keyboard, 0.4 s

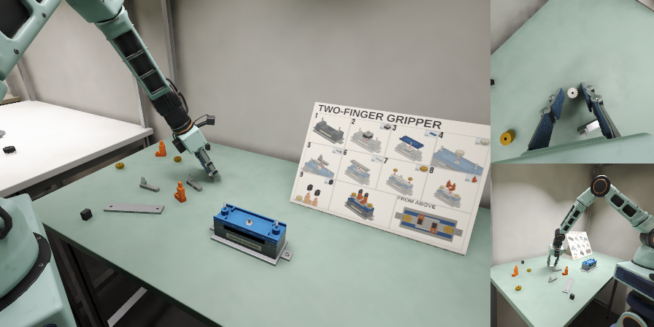R -108 433 759, 37 90 23, 52 0 -85, 43. Base. Camera 460, 1 47 88, 100 -1 0

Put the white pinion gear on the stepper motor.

> x33
